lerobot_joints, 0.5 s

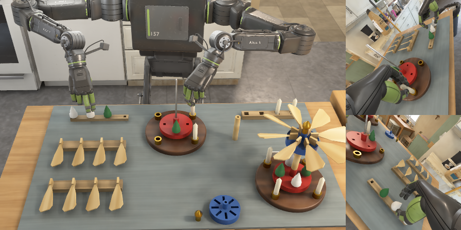R joints 102 75 -99 129 71 -60 40, 422 -249 79, 0 0 -100, 94 34 0, 32, tips 15 23 124, 24 70 125, 6 70 125, -10 40 66, -22 39 60. L joints 88 55 -79 130 71 -66 39, 407 110 104, 3 -2 -100, -77 64 -3, 4, tips 15 -37 124, 24 -55 126, 6 -57 124, -10 -43 56, -22 -42 50. Torso joints 360. Base. Camera 1512 104 1008, -75 -4 -66, -6 100 0
{"right_j1.pos": 101.7, "right_j2.pos": 75.3, "right_j3.pos": -99.2, "right_j4.pos": 128.9, "right_j5.pos": 71.1, "right_j6.pos": -59.8, "right_j7.pos": 39.9, "right_grip.pos": 34, "right_thumb_x.pos": 15.2, "right_thumb_y.pos": 22.9, "right_thumb_z.pos": 124.0, "right_index_x.pos": 23.6, "right_index_y.pos": 70.1, "right_index_z.pos": 125.4, "right_middle_x.pos": 6.4, "right_middle_y.pos": 70.3, "right_middle_z.pos": 125.2, "right_ring_x.pos": -9.9, "right_ring_y.pos": 39.9, "right_ring_z.pos": 65.8, "right_little_x.pos": -21.6, "right_little_y.pos": 38.6, "right_little_z.pos": 59.8, "left_j1.pos": 88.2, "left_j2.pos": 55.1, "left_j3.pos": -79.4, "left_j4.pos": 130.2, "left_j5.pos": 71.4, "left_j6.pos": -66.4, "left_j7.pos": 39.1, "left_grip.pos": 5, "left_thumb_x.pos": 15.0, "left_thumb_y.pos": -37.0, "left_thumb_z.pos": 124.2, "left_index_x.pos": 24.5, "left_index_y.pos": -55.3, "left_index_z.pos": 125.6, "left_middle_x.pos": 6.0, "left_middle_y.pos": -57.4, "left_middle_z.pos": 124.4, "left_ring_x.pos": -9.9, "left_ring_y.pos": -42.7, "left_ring_z.pos": 55.6, "left_little_x.pos": -21.9, "left_little_y.pos": -41.9, "left_little_z.pos": 50.5, "t1.pos": 360.5, "forward.pos": 0.0, "left.pos": 0.0, "turn_left.pos": 0.0}

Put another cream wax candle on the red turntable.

{"right_j1.pos": 99.4, "right_j2.pos": 75.7, "right_j3.pos": -100.2, "right_j4.pos": 128.8, "right_j5.pos": 68.4, "right_j6.pos": -57.8, "right_j7.pos": 40.3, "right_grip.pos": 34, "right_thumb_x.pos": 14.9, "right_thumb_y.pos": 22.7, "right_thumb_z.pos": 124.0, "right_index_x.pos": 23.5, "right_index_y.pos": 70.4, "right_index_z.pos": 125.4, "right_middle_x.pos": 6.4, "right_middle_y.pos": 70.7, "right_middle_z.pos": 125.2, "right_ring_x.pos": -9.9, "right_ring_y.pos": 39.9, "right_ring_z.pos": 65.8, "right_little_x.pos": -21.2, "right_little_y.pos": 39.1, "right_little_z.pos": 59.4, "left_j1.pos": 86.8, "left_j2.pos": 55.4, "left_j3.pos": -80.2, "left_j4.pos": 130.4, "left_j5.pos": 69.8, "left_j6.pos": -65.6, "left_j7.pos": 39.2, "left_grip.pos": 0, "left_thumb_x.pos": 16.9, "left_thumb_y.pos": -50.3, "left_thumb_z.pos": 119.8, "left_index_x.pos": 22.2, "left_index_y.pos": -47.2, "left_index_z.pos": 122.5, "left_middle_x.pos": 5.8, "left_middle_y.pos": -51.7, "left_middle_z.pos": 122.6, "left_ring_x.pos": -10.1, "left_ring_y.pos": -42.7, "left_ring_z.pos": 55.5, "left_little_x.pos": -21.6, "left_little_y.pos": -41.9, "left_little_z.pos": 50.5, "t1.pos": 360.3, "forward.pos": 0.0, "left.pos": 0.0, "turn_left.pos": 0.0}
